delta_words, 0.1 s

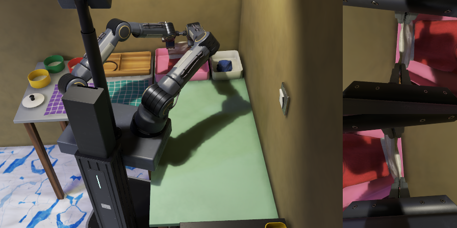R 39 1203 1890, -7 75 66, -1 -66 75, 3. L -71 1204 1888, 2 76 65, 1 65 -76, 4. Base. Camera 1368, -4 68 73, 100 6 0

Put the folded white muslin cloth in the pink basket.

R up 3 near 10 ccw 1 close 1 L up 2 near 11 tipaway 0 close 1 B500500500
